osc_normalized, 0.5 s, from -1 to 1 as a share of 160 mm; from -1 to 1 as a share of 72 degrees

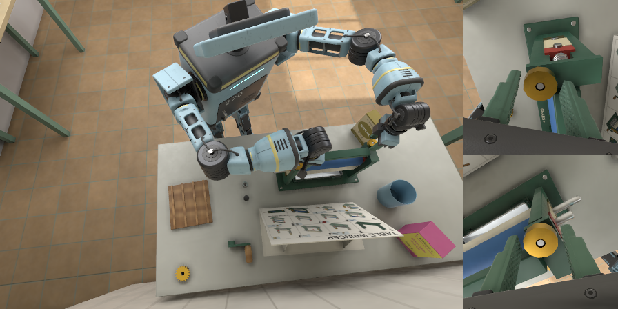R 490 -37 1136, 0 0 -100, -73 -69 0, 44. L 598 258 1139, 0 1 -100, 62 -78 -1, 44. Base. Camera 577 -403 1962, -31 21 -93, 60 80 -2

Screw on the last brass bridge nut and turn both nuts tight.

[0.001, -0.005, 0.003, 0.003, -0.003, 0.824, 0.20, 0.004, 0.003, -0.001, -0.002, -0.008, 0.824, 0.20, 0.003, 0.000, 0.000]
